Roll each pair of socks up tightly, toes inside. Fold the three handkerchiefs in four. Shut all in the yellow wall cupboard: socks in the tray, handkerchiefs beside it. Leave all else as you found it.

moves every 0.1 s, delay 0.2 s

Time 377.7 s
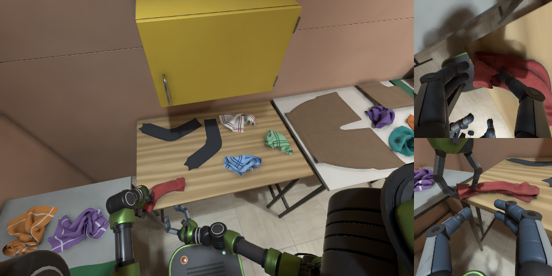C554 R460714297430529565568500573039t500471646i512528647m488528647e576652240 L427717306497600491530510595051t500535646i512467646m488467647e450653213 E491554

L501501491499497501500
L501501491499497500500t500499500
L501501492499497500500
L501501491499497500500
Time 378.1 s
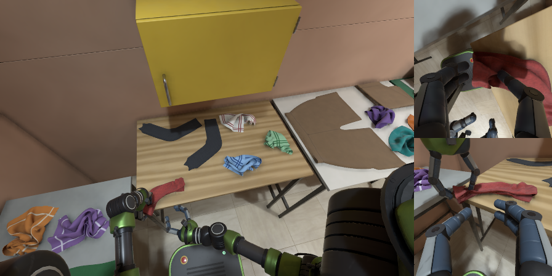C554 R460714297430529565568500573039t500471646i512528647m488528647e576652240 L428717303497600491526510596050t500534646i512467646m488467647e451652210 E491554

L501501492
L501501494500498500500t500499500
L501501497500499500500
hold
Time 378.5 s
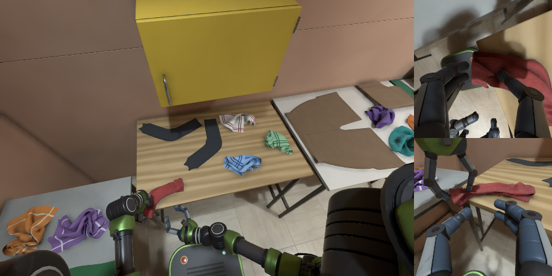C554 R460714297430529565568500573039t500471646i512528647m488528647e576652240 L428717301497599490523510597050t500534646i512467646m488467647e452652208 E491554

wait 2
R500499500 L500501500
R500499502 L500501501 B498500500
R500499504 L499501504 B496500500
R499500506 L499501506 B494500500
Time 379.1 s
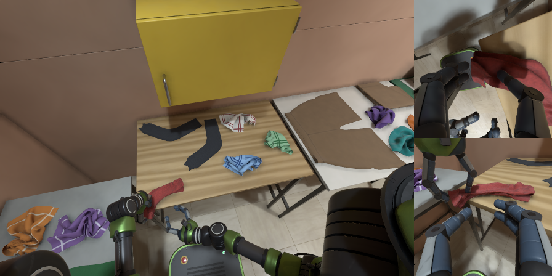C554 R460714297430529565568500573039t500471646i512528647m488528647e576652240 L428717301497600491522510597049t500534646i512467646m488467647e452651207 E491554

R499500508 L498501508 B492500500
R498500511 L498501510t500501500 B490500500
R498500513 L498501512 B488500500
R498500515 L498501514 B486500500
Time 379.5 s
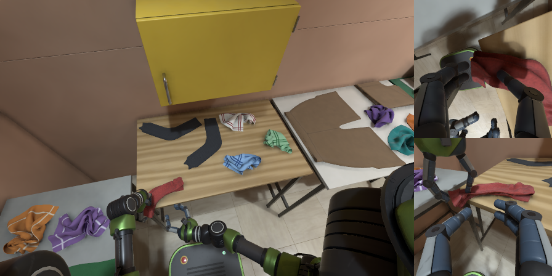C554 R460714299430529565568500573039t500471646i512528647m488528647e574653239 L428717302497600491522510597049t500533646i512467646m488467647e451652208 E491554

R497499517 L498501516 B485500500
R497499518 L498501517 B485500500
R497499519 L497501519t500499500 B484500499
R497500520 L497501520 B484500499
